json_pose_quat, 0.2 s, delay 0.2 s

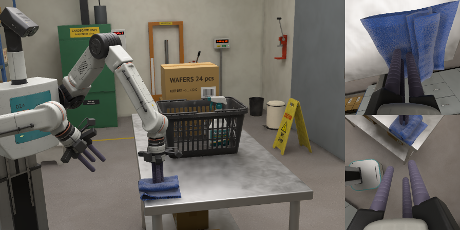R 574 -61 188, 12 59 -80, 74 49 47, 40. L 628 206 24, 5 -5 -100, 71 -70 7, 16. Camera 1529 -862 668, -59 77 -25, 80 60 -3
{"right": {"position": [0.574, -0.061, 0.188], "rotation": [0.074, -0.404, -0.859, -0.307], "gripper": 0.040}, "left": {"position": [0.628, 0.206, 0.024], "rotation": [0.031, 0.923, 0.384, 0.016], "gripper": 0.016}}

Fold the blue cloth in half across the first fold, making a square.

{"right": {"position": [0.574, -0.061, 0.187], "rotation": [0.074, -0.404, -0.859, -0.306]}, "left": {"position": [0.630, 0.204, 0.023], "rotation": [0.031, 0.923, 0.384, 0.014], "gripper": 0.033}}
